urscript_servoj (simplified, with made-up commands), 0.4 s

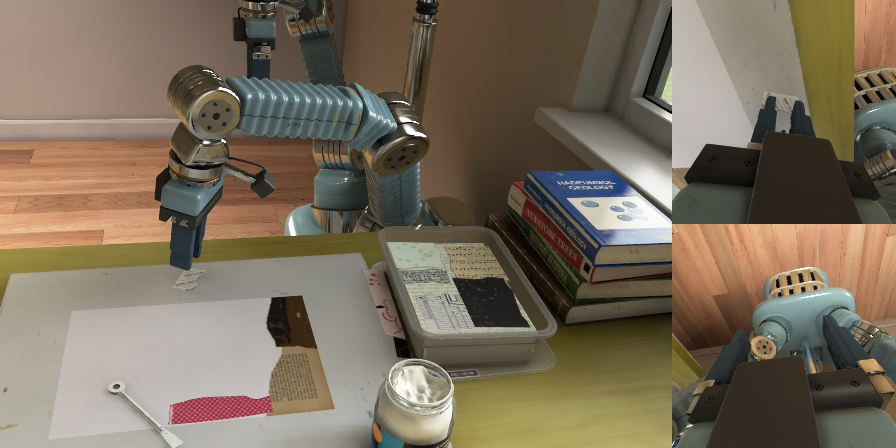R joints -46 23 20 64 -17 112 62, 307 57 881, 0 0 -100, 0 -100 0, 94. L joints 48 13 36 62 -22 96 -44, 454 485 784, 13 -6 -99, -42 -91 0, 22. Torso joints 185. Camera 459 1265 1295, -23 -83 -51, -97 22 8
right: servoj([-0.8105, 0.4003, 0.3447, 1.1135, -0.2943, 1.9611, 1.0832])
right: rq_move(0)
left: servoj([0.8465, 0.2219, 0.6364, 1.0750, -0.3843, 1.6759, -0.7713])
left: rq_move(196)
set_torso([0.185])

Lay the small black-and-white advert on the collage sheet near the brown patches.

left: servoj([0.8496, 0.2233, 0.6343, 1.0857, -0.3830, 1.6633, -0.7720])
